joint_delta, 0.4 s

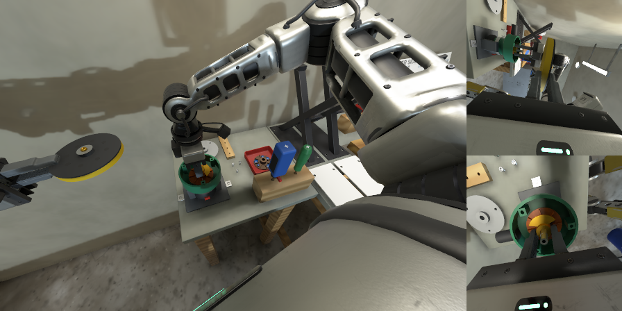R joints 106 27 -117 107 -81 68 -3, 402 -89 135, 0 0 -100, -98 20 0, 27. L joints 94 58 -120 84 14 72 -27, 452 170 260, -8 -100 0, 0 0 100, 13. Torso joints 470. Base. Head -30 48. Camera 108 -39 501, 58 -33 -74, -50 -87 0

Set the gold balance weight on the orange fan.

R500500500500500500500513 L499500500500501501499487 B500500500
